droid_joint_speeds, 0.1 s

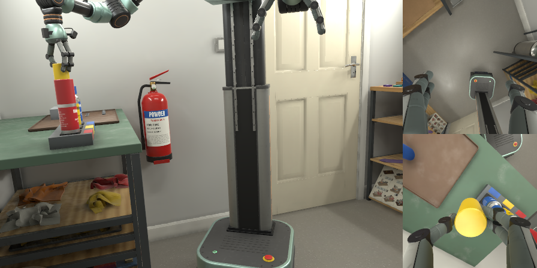R joints 11 54 82 53 -96 -81, 449 -553 1090, 0 1 -100, 26 97 1, 42, tips 0 -30 145, 12 29 146, -12 30 146. L joints 39 -1 76 -1 -115 90, 596 232 1133, 0 0 -100, 0 -100 0, 126, tips 0 75 145, 12 -74 147, -12 -74 147. Torso joints 943. Base. Camera 1415 284 1058, -93 -32 -20, -31 95 -6

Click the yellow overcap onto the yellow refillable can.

[0.71, -0.66, -0.08, -0.74, -0.60, -0.12, 0.78, 0.000, 0.000, 0.000, 0.000, 0.000, 0.000, 0.000, 0.000, 0.000, 0.00, 0.00, -0.01, 0.00, 0.00, 0.00, 0.00, 0.000, 0.000, 0.000, 0.000, 0.000, 0.000, 0.000, 0.000, 0.000, 0.000, 0.000, 0.000, 0.00]
